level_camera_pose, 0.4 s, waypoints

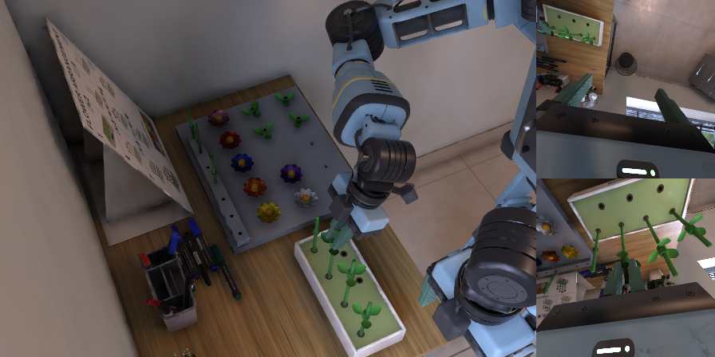R 117 974 560, -32 94 -14, 40 0 -91, 13. L 220 712 269, 0 100 0, 42 0 -91, 110. Base. Camera 1178, -1 81 58, 100 1 0
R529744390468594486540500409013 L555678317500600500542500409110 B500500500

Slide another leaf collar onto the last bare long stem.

R529745390468594486541500409000
